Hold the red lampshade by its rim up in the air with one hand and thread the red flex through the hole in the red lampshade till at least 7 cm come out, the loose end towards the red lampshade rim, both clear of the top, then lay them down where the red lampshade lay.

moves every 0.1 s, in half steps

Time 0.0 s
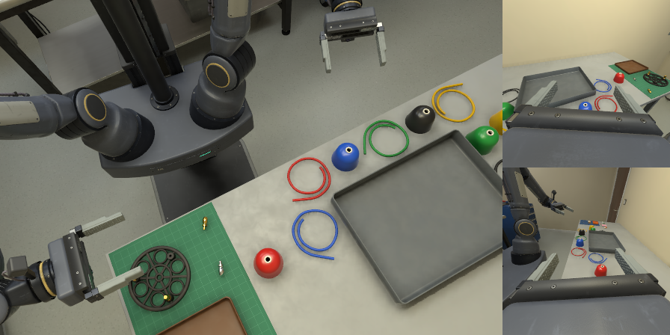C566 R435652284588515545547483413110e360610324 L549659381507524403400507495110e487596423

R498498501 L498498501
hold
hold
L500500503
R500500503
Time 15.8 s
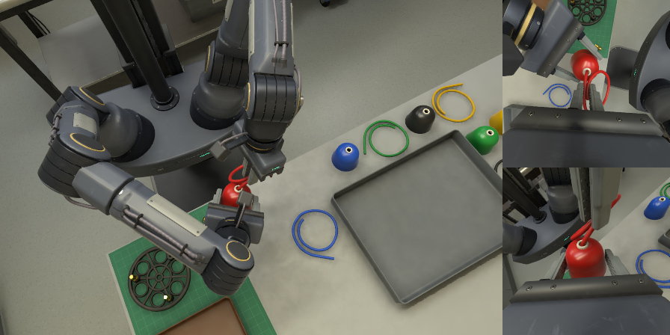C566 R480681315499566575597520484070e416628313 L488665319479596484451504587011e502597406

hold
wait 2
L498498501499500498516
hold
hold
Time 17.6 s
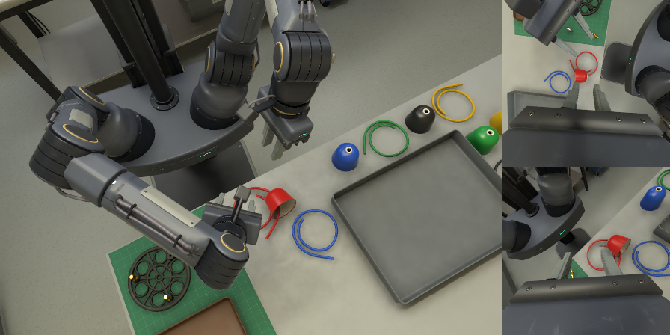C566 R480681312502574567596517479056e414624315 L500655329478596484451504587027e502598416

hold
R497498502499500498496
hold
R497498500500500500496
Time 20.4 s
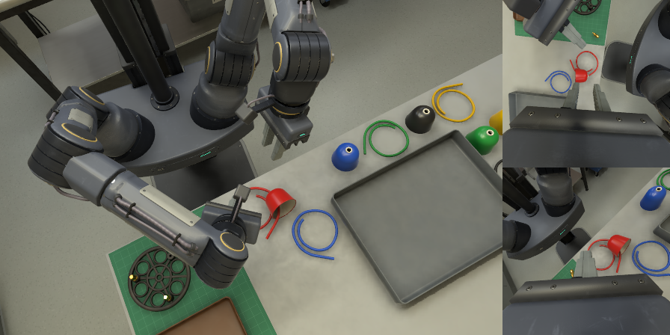C566 R480681313502574567596517479000e414623315 L500656329480597484454506589027e502598416

R487518513499502496500 L509538493490530485500
R486520514499502496528 L511538491491532482519
R486520514498502497500 L511538491491532482500
R487520513498502497504 L511540491491532482509
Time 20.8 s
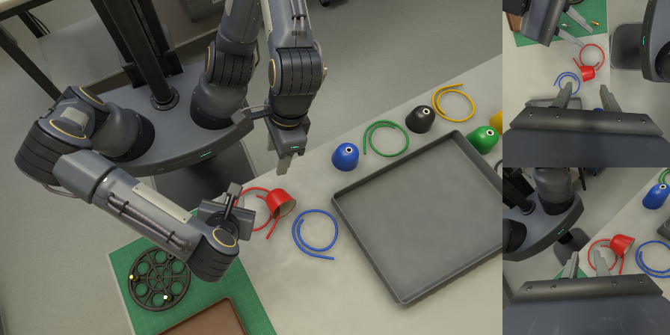C566 R477686315505575566596514477028e410621316 L503664327487597481476516596053e502598416

R487520513498502497500 L511538494489532483500
R488520514499502496500 L511538494489532483509
R488520514499500496500 L511536491491532482500
R489520512499500496497 L510538490491532482509
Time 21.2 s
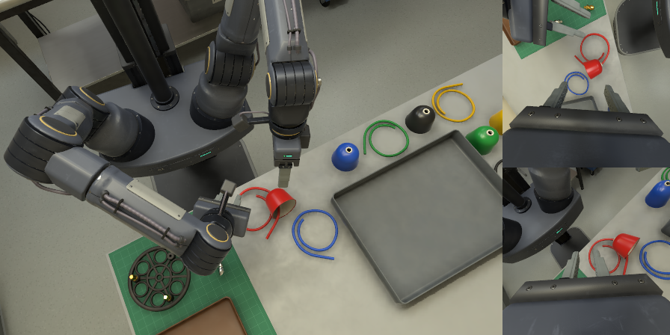C566 R475690318508575566596511476027e407619316 L506672325494597476502524597071e502598415

R489520512498502497500 L509538493490530485500
R489522512498502497500 L509538493490530485509
R492522512498502497500 L509536493491532482500
R493522511499502496500 L508536491491532482504
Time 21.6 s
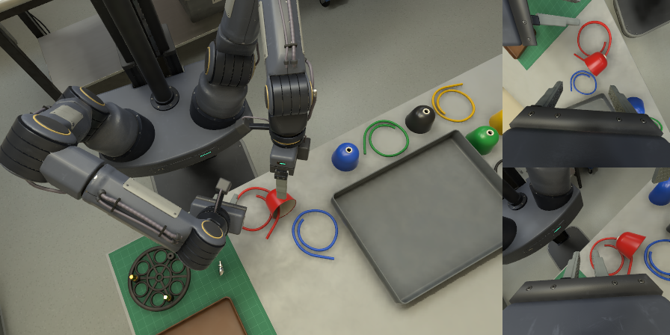C566 R474695320510576564596509475024e405618316 L508681323500596471526528592089e502598414

R493522511499502496500 L507538492489532483500
R495522509499502496500 L502538493489532483500
R496524508498502497500 L498538494489532483500
R498524507498502497500 L495538494491530482500
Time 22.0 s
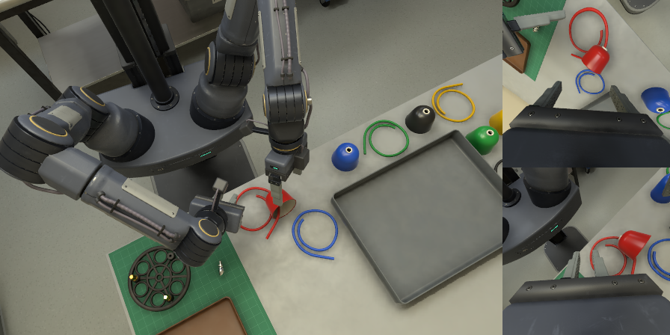C566 R473700322513576564596506473024e404618316 L509689321504593463551530581093e502598412

R498526507499502496500 L492538493491530482500
R498524507499502496500 L492538493491532482500
R498526507498502497500 L492538493489532483500
R499524506498502497500 L492538493490532485500
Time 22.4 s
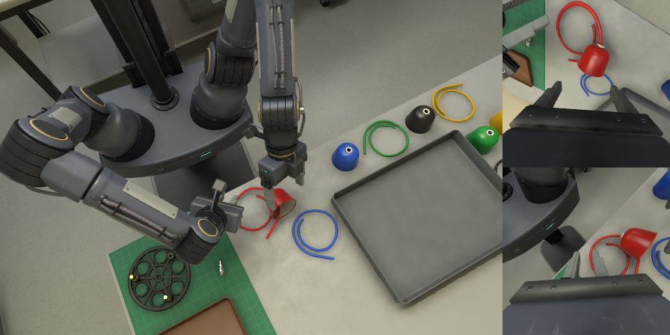C566 R473706323516576563596503472024e404619315 L508697319506589456571527565093e503598408

R501526504499500496500 L491536495492530483500
R501522504499500496500 L491534495492528483500
R498516504 L492522496494520489500
R498506501499502498500 L496508501496510495500
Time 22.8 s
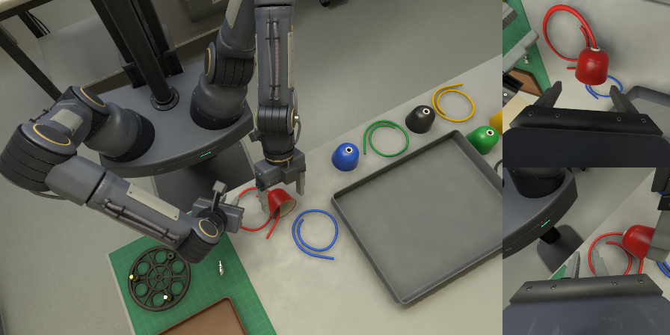C566 R473710323518576562596500472024e404620313 L506704318506586450584523549093e504598402

R498502501 L498500501
hold
R498498501
hold
R498500501 L498500501
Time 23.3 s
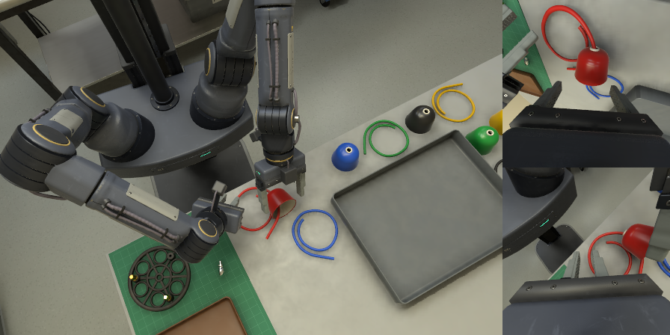C566 R473711323519576562596500471024e404620313 L506705318506586449586522547093e504598402

R502516506 L499518496
R506532508 L498540491
R506538508500498500500 L497548490
R503534508 L498540491500502500500
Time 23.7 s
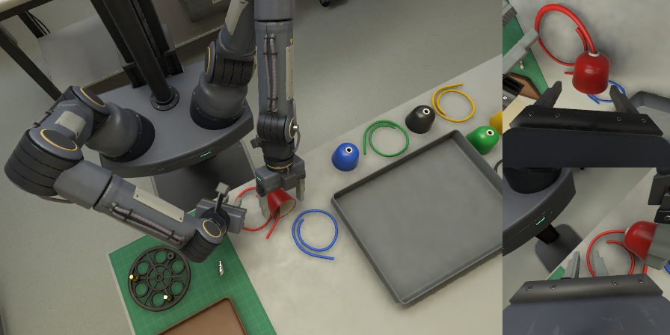C566 R474715324519576562596500471024e406623312 L506710316505586449586522547093e503598393

R501528507 L498532497
R499522506 L499526498
R500516503 L497518500
R498512501 L500512500
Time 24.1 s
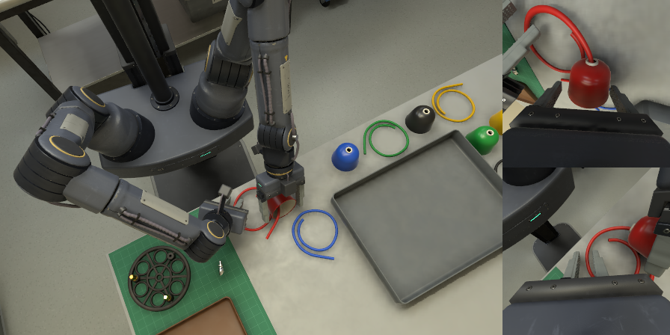C566 R475721325518576562596500472024e408626310 L506717315505586449586522546093e498599384

R498506501 L500508503
R498502501
hold
hold
R500498503500500500495 L498500501500500500495
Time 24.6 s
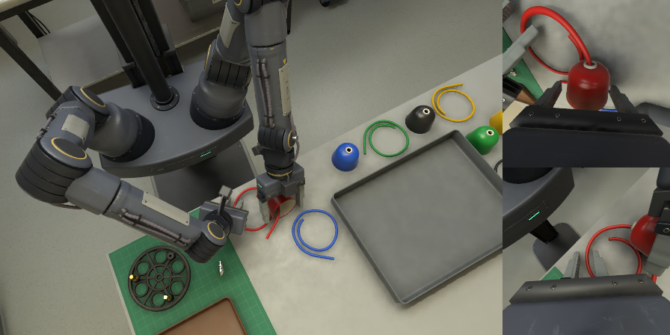C566 R475722325518576562596500472024e409626310 L507718315505586449586522546093e497599382

hold
hold
R498500501 L498498501500500500495
R498500501500500500495
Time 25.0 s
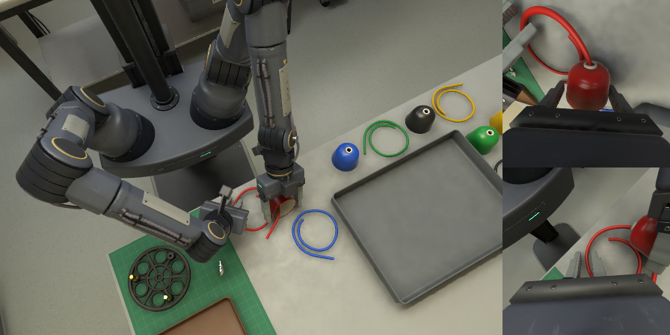C566 R475722325518576562596500472019e409626310 L506719315505586449586522546083e497599382

L498498501499500498495
R498498501500500500496
L497498502500500500495
R498498501499500498497
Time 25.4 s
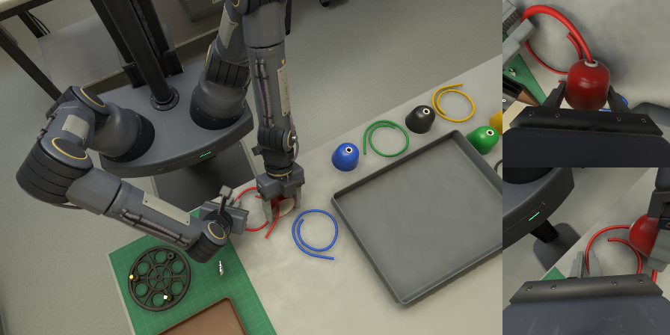C566 R475722325518576562596500472009e409626310 L506719315505586449586522546074e497599382

L498500501500500500495
R498498501500500500500
L498500501500500500495
R498492501500502500497 L497492500
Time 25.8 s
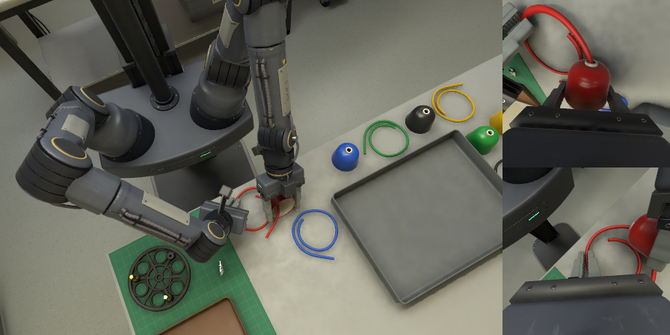C566 R475722325518576562596500472006e409626310 L506719315505586449586522546074e497599382

R498472501500506500500 L495474497500504500504
R497458502500510500500 L495458491500510500500
R498458504500516500500 L495456484500516500500
R500464503500522500500 L490462477500522500500
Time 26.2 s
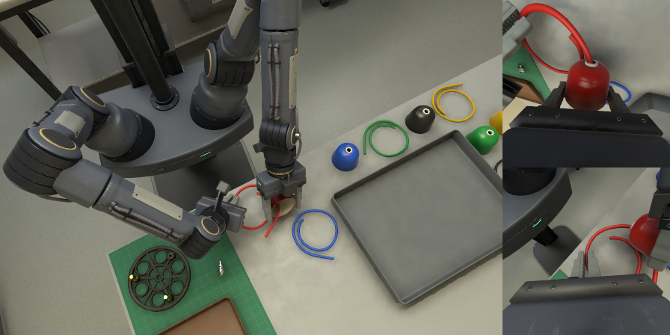C566 R475717326521576561594500467006e405621313 L506713314503586449588522542074e508600392

R500474500500528500500 L482470471500530500500
R503482500500534500500 L481480467500536500500
R507490499500538500500 L480488462498540501500
R510492500500540500500 L480492462498540501500
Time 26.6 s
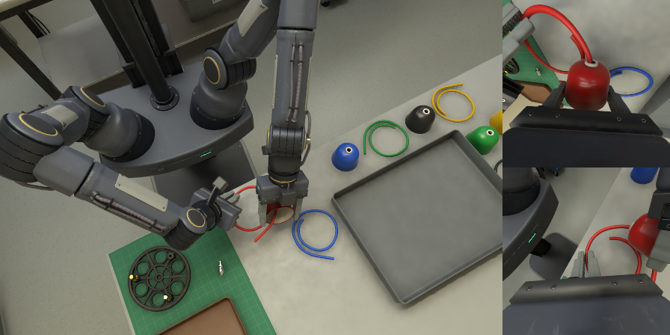C566 R476712325536576553583500444006e400616316 L503708306490586450596522518074e517605393

R512496498500538500500 L480494465497538500500
R513496497500538500500 L480496465499540498500
R515498496500538500500 L481498467500540500500
R516498495500540500500 L482498468500538500500
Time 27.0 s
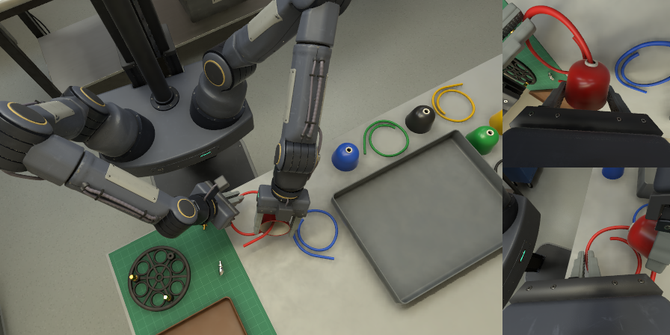C566 R479711325548576544567500426006e397612320 L500707300478586454597522495074e526612389

R519498492499540498500 L482498468500538500500
R521498491499538498500 L482498468500538500500
R523500490500538500500 L482500468500538500500
R523500487500538500500 L482500471498538501500
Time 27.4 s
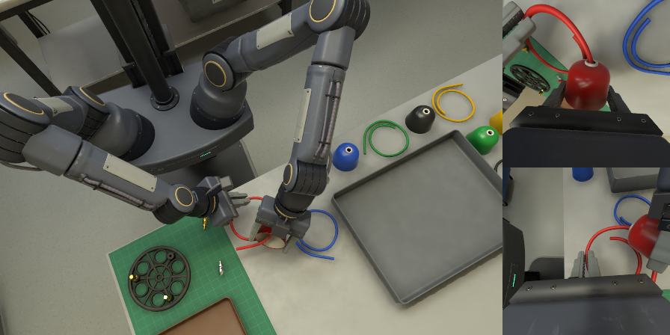C566 R483711323558576528544500410006e397610322 L496707293466586462592523468074e534621381

R526500484500538500500 L482502471498538501500
R526504482500538500500 L483504472499538498500
R528508480498538501500 L483506472499538498500
R528510478498538501500 L484508474500538500500
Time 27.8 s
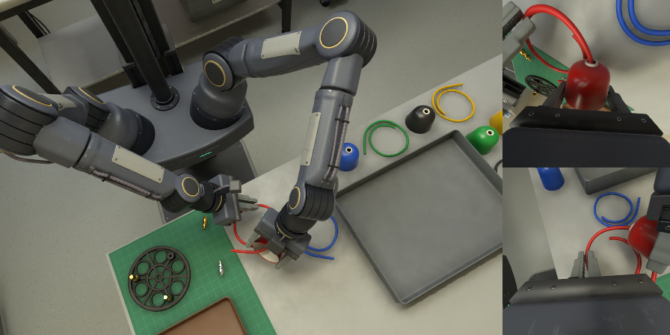C566 R490713319563577510514501401006e401609325 L493708286456586474578522441074e537631372

R527514476499536498500 L487514477500534500500
R523520477499532498500 L487522480500530500500
R516528482500524500500 L489528483499524498500
R514528489500516500500 L491530489499518498500
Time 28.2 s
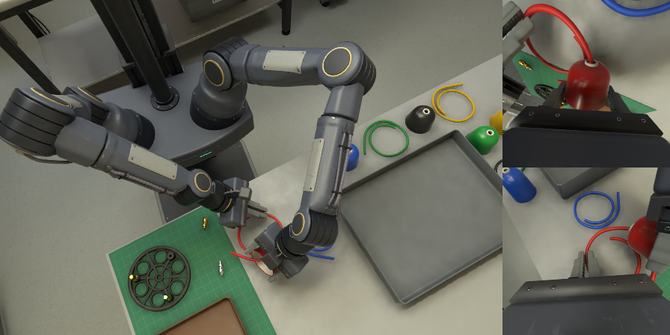C566 R494716314564577496493500400006e407612324 L491712282451586484564523426074e538640363

R507528492500510500500 L496526495
R502522496499506498500 L497524500502504499500
R499514498 L497514500
R497508502 L497506500
